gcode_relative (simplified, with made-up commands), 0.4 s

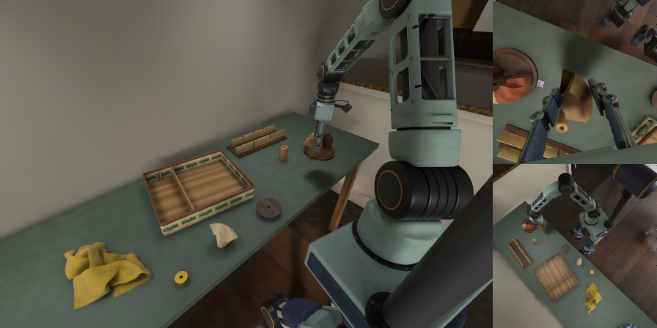R 482 -207 165, 0 -1 -100, -77 64 0, 53. Base. Camera -92 409 643, 72 -36 -60, -45 -89 -1

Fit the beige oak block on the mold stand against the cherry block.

G91 G1 X0.0 Y0.0 Z0.0 A0.0 B0.0 C0.0 S50.5
M100 (base) 17.1 -62.3 0.0
